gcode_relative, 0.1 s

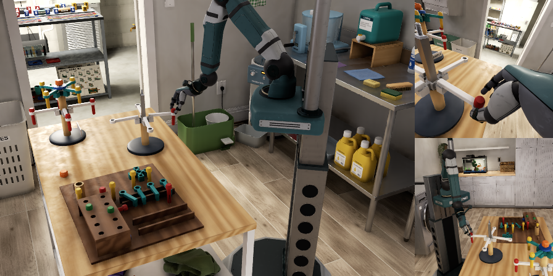R 513 -148 171, 42 27 -86, 57 -82 2, 22, tips 15 21 125, 15 73 125, 7 44 74. Base. Camera 62 1657 978, 14 -88 -46, -99 -16 0

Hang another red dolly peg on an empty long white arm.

G91 G1 X0.1 Y1.3 Z12.6 A0.0 B0.0 C0.0 S22.4
